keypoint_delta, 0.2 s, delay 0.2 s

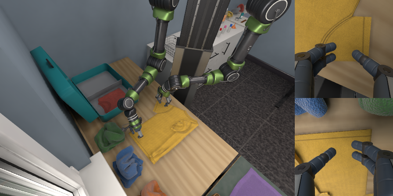R -38 886 440, 7 99 -8, -62 10 78, 29, tips 0 -24 146, 12 23 147, -12 22 147. L 145 885 691, 7 99 -8, -87 10 49, 30, tips 0 24 145, 12 -23 147, -12 -22 147. Base. Camera 942, 3 77 64, 100 -3 0

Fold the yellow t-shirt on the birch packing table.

R483512522482506522487496515t500500500i500500500m500499500 L479512526489497515484506522t500500500i500501500m500500500 B500500500
